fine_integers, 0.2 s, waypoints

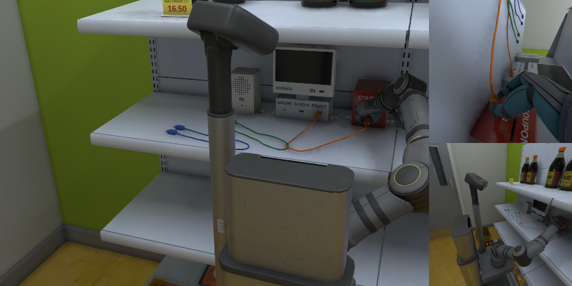R 528 -59 38, 68 1 -73, -1 100 0, 6, tips 13 25 104, 13 50 105, 5 38 53. Base. Camera -855 -177 593, 83 37 -42, 39 -92 -4
52793,-5942,3831,-145,23931,50,556,1297,2542,10420,1312,4962,10540,501,3754,5285,0,0,0

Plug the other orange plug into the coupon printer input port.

53358,-5959,3798,-137,23920,44,0,1357,3936,10012,1519,3618,10043,496,3753,5271,21,1,-1
